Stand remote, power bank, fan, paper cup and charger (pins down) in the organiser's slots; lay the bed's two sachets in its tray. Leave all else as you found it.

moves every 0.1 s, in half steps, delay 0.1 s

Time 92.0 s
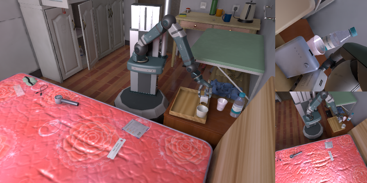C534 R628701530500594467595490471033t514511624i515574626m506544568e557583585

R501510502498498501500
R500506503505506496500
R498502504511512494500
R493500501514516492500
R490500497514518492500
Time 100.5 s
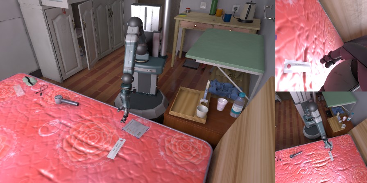C534 R475698474454587480534496406093t515493625i521601626m504601625e499582564

R396506529498516507500t500507502i500496501m500497500
R397506534499516506500t500502500i500499500m500499500
R397506538499516506500t500499499i500501499
R400506541501514507500t500499500i500501500m500499500
R401504546501514507500t500498499i500501499m499500500
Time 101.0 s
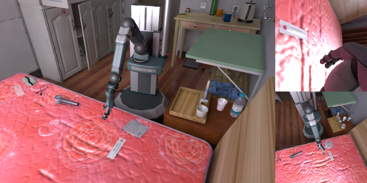C534 R447700483447584486520497402089t515496625i521599626m504599625e488584566

R403504549499516508500i500499500m499500500
R404506553499516506500i500499500m501500500
R407506556501516507500i500502499m501500500
R409506559501516507500
R413506564501516507500
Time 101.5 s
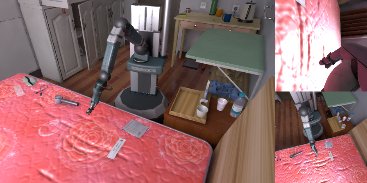C534 R422701497441580494506497400088t515495624i521596627m504599625e477585570

R416506567501516507500t500501500m500499500
R418506570502516506500
R419506572502516506500t500503501i500507498
R422506575503516508500t500507501i500504499m500498500
R425506580503516508500t500501500i500503498m500499500
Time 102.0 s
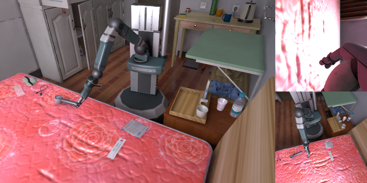C534 R399703516436577504491498400086t515496625i521597627m504598625e467587576

R430506582502516506500
R432504585502516506500
R436504587503516508500i501503498
R439506587503516508500i501504498
R448506580502514506500
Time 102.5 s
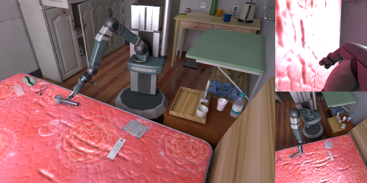C534 R381704538433573515477499403084t515497624i521595627m504597625e458588584

R458504566504512505500t500503501i500507498m500499500
R474502544t500509501i500503499m500497500
R488500520501504502500t500499500i500504498m499500500
Rm500501500
R500500503i500504498
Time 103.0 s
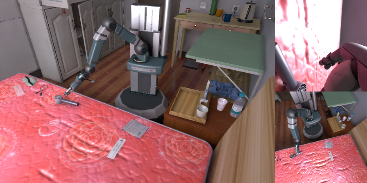C534 R373705550433571521470500405080t515500625i521595627m504596625e454589589

Ri500504498
Ri500504498
R494502499499502498500t500501500i500507498
R476508502498506494500t500509501i500503499m500497500
R454514503496512488500t501518501i500496501m500494500
R433520505492518483500t501523501i500491502m500492500
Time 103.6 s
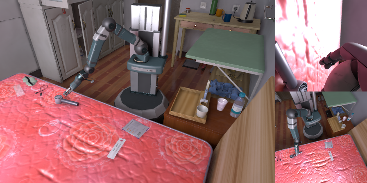C534 R371706551434572522468500405083t515499625i521597627m504597625e453590590

R419524508491522482500t500492499i501503498m500503500
R413528510489522480500
R416530513491522482500
R435540511492518486500
R458548508495512491500
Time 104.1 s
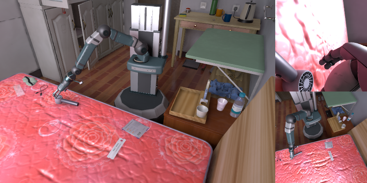C534 R350714553453584527450500414082t515499625i521596626m504597625e442604591

R480550503498506497500
R493548501
R500546500
R502540499
R502524499
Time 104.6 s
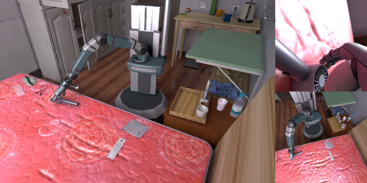C534 R344727555458587528445500417085t515497624i521597626m504597625e436616590

hold
hold
Rt500501500i500499500m500499500
Rt500505500i500495500m500495500
hold
Rt500504500i500496500m500495500
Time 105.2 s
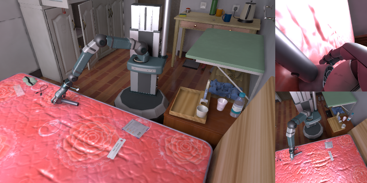C534 R344730554458587528445500417079t515500625i521594626m504594625e435619589

Rt500504500i500496500m500495500
Rt500504500i500495500m500495500
Rt500504500m500495500
Rt500504500i500495500m500495500
Rt500504500i500495500m500495500
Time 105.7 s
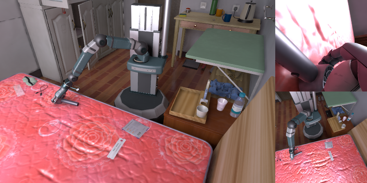C534 R344730554458587528445500417067t515506625i521588625m504587625e435619589

Rt500504500i500495500m500495500
Rt500504500i500495500m500495500
Rt500499500i500495500m500495500
Rt500505500i500497500m500499500
Rt500516499i499492499m500497499
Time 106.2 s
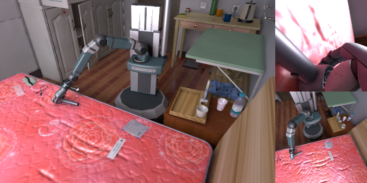C534 R344730554458587528445500417059t516507625i521581626m504580625e435619589

Rt501527496i499486498m500494498
Rt501528496i499484498m500492498
Rt502528495i500482497m500490498
Rm500489498
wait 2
R500484500
R500460500
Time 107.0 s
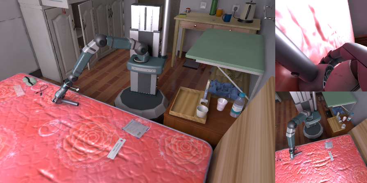C534 R345730554458587528445500417055t515511624i522581625m504581625e435619589

R500440497
R502430496500498500500
R511428481501496502500
R520432461501490504500
R533446438502486506500
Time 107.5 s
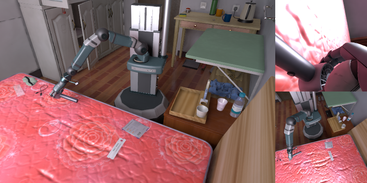C534 R346713551456586527447499415055t516511625i522581625m504580625e440608590

R543462422502482509500
R552472415500478510500
R555474412500478510500
R558476413500478510500
R562478415500478510500
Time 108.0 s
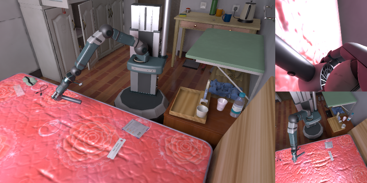C534 R358703530444581518464496407055t516511625i522581625m504580625e448600583

R566478416500478510500
R569476417500478510500
R572476420500478510500
R574476423500478510500
R577476426499478511500
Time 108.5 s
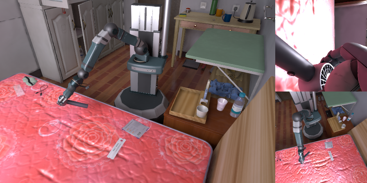C534 R376697507433574505486494401055t516511625i522581625m504580625e458595576

R578478428499478511500
R580476431499478511500
R583478434499478511500
R585478437497478510500
R587476439497478510500
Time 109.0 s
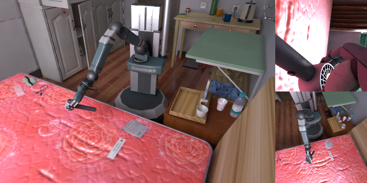C534 R397691488426566489508492401055t516511625i522581625m504580625e468591570

R589476442496478511500
R589476445496478511500t500528495i499482497m500491499
R593478449497478510500
R594478451496478511500
R595478455496478511500
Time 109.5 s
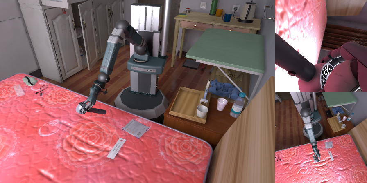C534 R422684473423557472529491405055t516511625i521581625m504580625e479588566

R596480457496480511500
R597480461495480509500
R599480464495480509500
R602478467494478512500
R602480470493478511500
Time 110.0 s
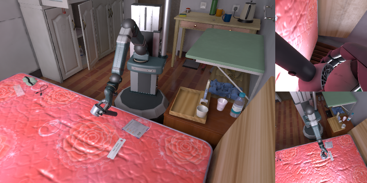C534 R448678462425547454548491413055t516511625i521581625m504580625e489585564

R601480473495480509500
R602482477495480509500
R603482482493480511500
R604482483492480509500
R605482488492480509500
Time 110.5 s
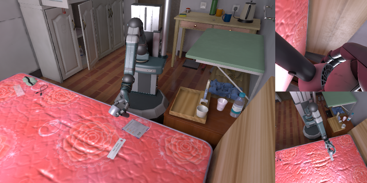C534 R476673455431536437565491424055t516511625i521581625m504580625e500583563

R605482491492480509500
R606482495492480509500
R607484499492480509500t499528495m501490498
R605484503490480510500
R605484506489480509500
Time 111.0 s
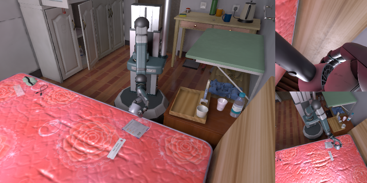C534 R504668453442524422579492439055t516511624i521581625m504580625e510582563

R604486509491480507500
R605486513491480507500
R605484516489480509500
R605486519488480507500
R603488523489480506500
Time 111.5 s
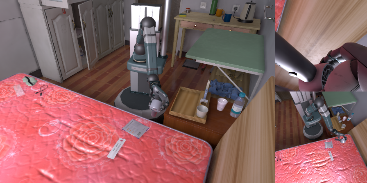C534 R533663456456511411589494455055t515511624i522581625m505580625e520582564

R601488527489482506500
R601486530488482507500
R601488534489482506500
R600488538489482506500
R596488541487482506500
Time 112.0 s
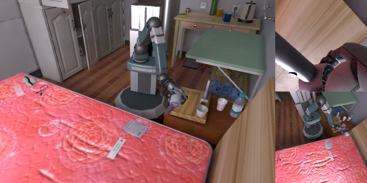C534 R561660464472499404596495472055t515511624i522581625m505580625e530583566

R596488544485482504500
R594488548488482504500
R592488552488482504500
R592488555487482503500
R589488557487482503500
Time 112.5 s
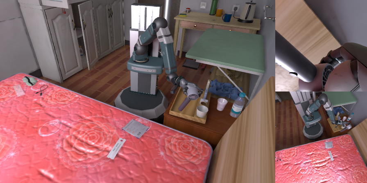C534 R587656477489486402599497489055t515511624i522581625m505580625e540584569

R586488560487482503500
R584488564486482501500
R584488566486482501500
R580488569486482501500
R577486571487482500500t501528495
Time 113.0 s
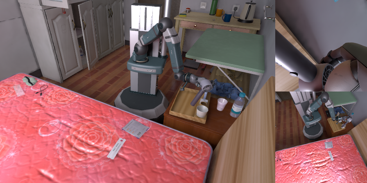C534 R610653494505473404600498506055t515511624i522581625m505580625e550585574

R574486574487484500500
R572488578486484498500
R564500574487484500500
R555514566489486499500
R537530547492490499500
